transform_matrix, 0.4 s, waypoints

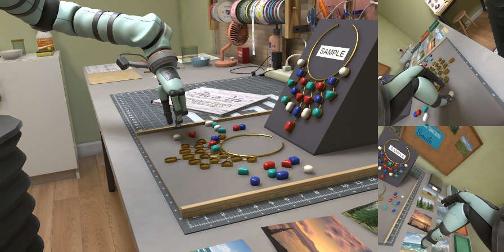R 464 56 325, 0 0 -100, 100 0 0, 81, tips 13 -10 103, 18 89 104, 3 90 105. L 361 374 53, 0 0 -100, -59 81 0, 14, tips 13 -21 105, 13 -58 105, 5 -37 62. Camera 485 -395 286, -11 95 -30, 99 10 -7
right matrix: 0.000 1.000 -0.002 0.464 1.000 0.000 -0.002 0.056 -0.002 -0.002 -1.000 0.325; gripper: 0.081; thumb: 0.013 -0.010 0.103; index: 0.018 0.089 0.104; middle: 0.003 0.090 0.105
left matrix: -0.809 -0.588 0.000 0.361 -0.588 0.809 0.000 0.374 0.000 0.000 -1.000 0.053; gripper: 0.014; thumb: 0.013 -0.021 0.105; index: 0.013 -0.058 0.105; middle: 0.005 -0.037 0.062

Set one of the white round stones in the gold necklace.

right matrix: 0.000 1.000 -0.003 0.464 1.000 0.000 -0.002 0.056 -0.002 -0.003 -1.000 0.325
left matrix: -0.809 -0.588 0.000 0.361 -0.588 0.809 0.001 0.374 0.000 0.001 -1.000 0.052; gripper: 0.050; thumb: 0.013 0.003 0.105; index: 0.015 -0.082 0.106; middle: 0.003 -0.058 0.098
